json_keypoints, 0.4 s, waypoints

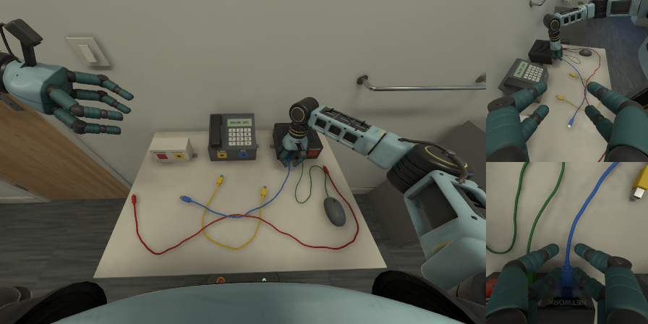R 517 -201 51, -11 0 -99, -2 100 0, 19, tips 19 -18 131, 19 17 131, -19 13 131, -19 -13 131. L 409 240 372, 9 -82 -57, -99 -13 2, 51, tips 19 33 131, 19 -34 131, -19 -34 131, -19 34 131. Base. Head -2 53. Camera 126 -1 571, 60 -2 -80, -3 -100 0
{"right": {"points": [530.9, -200.4, 170.4, 517.5, -220.3, 51.2, 516.7, -181.4, 51.2], "thumb": [18.6, -17.9, 130.7], "index": [18.6, 17.3, 131.3], "middle": [-18.6, 12.9, 130.6], "ring": [-18.6, -12.6, 130.6]}, "left": {"points": [397.7, 337.7, 440.7, 373.6, 235.1, 373.2, 443.8, 244.1, 371.7], "thumb": [18.6, 33.4, 131.1], "index": [18.6, -33.6, 131.4], "middle": [-18.6, -33.6, 131.4], "ring": [-18.6, 33.6, 131.4]}, "base": [0.0, 0.0, 0.000], "head": [-0.030, 0.925]}

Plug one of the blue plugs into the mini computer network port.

{"right": {"points": [539.9, -201.0, 171.0, 526.9, -221.0, 51.7, 526.3, -181.8, 51.7], "index": [18.6, 17.7, 131.4], "middle": [-18.6, -37.0, 78.7], "ring": [-18.6, 36.5, 78.8]}, "left": {"points": [398.7, 337.4, 440.5, 374.5, 234.8, 373.0, 444.9, 243.8, 371.4], "thumb": [18.6, 33.6, 131.1], "index": [18.6, -34.0, 131.4], "middle": [-18.6, -34.0, 131.4], "ring": [-18.6, 34.0, 131.4]}, "base": [0.2, 0.0, 0.000], "head": [-0.032, 0.923]}
